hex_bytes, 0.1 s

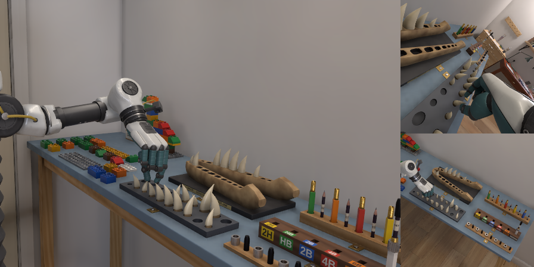R -104 330 1054, -3 99 -11, 76 -5 -65, 8, tips 15 31 125, 15 63 126, 6 43 74, -10 40 66, -21 39 60. Base. Camera 1195, 1 20 98, 100 -4 0

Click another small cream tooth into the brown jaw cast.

8087FC84E8037FE80EEB5800800800800800800800800800800800800800800800800800800
